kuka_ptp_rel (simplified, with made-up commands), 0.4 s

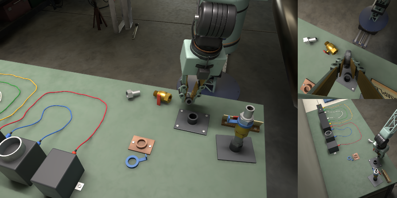R joints -2 46 101 -14 42 -7, 777 -35 68, -13 -17 -98, -35 93 -11, 26. Torso joints 144. Base. Camera 1398 53 680, -65 -26 -71, -32 95 -6

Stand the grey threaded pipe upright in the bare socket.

PTP_REL {A1 1.06, A2 -5.75, A3 11.32, A4 -3.12, A5 -21.70, A6 0.74}
GRIP(0.5)
